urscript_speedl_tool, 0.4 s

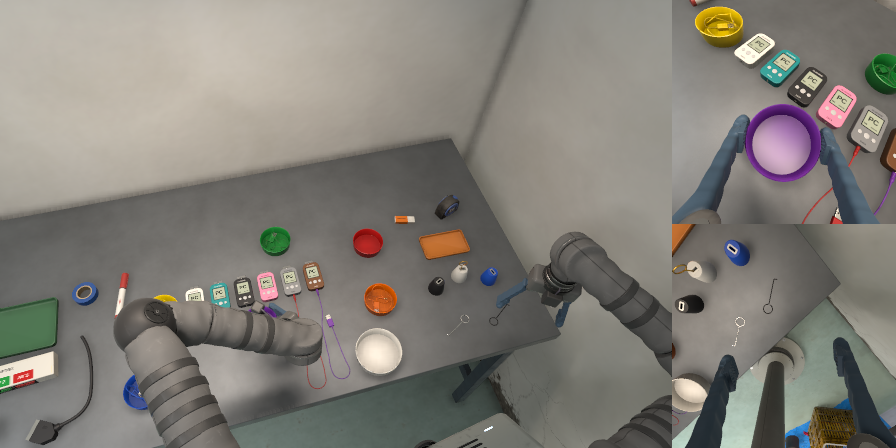R 502 1034 470, 0 100 0, 94 0 -33, 124. L -150 1168 484, -48 74 47, 70 -1 72, 89. Camera 1227, 3 83 56, 100 -4 0

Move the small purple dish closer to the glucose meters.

speedl(in_tool([0.000, 0.000, 0.000, 0.00, 0.00, 0.00]), a=5) # right
rq_move(0) # right
speedl(in_tool([-0.047, -0.002, 0.042, 0.00, 0.00, 0.00]), a=5) # left
rq_move(85) # left
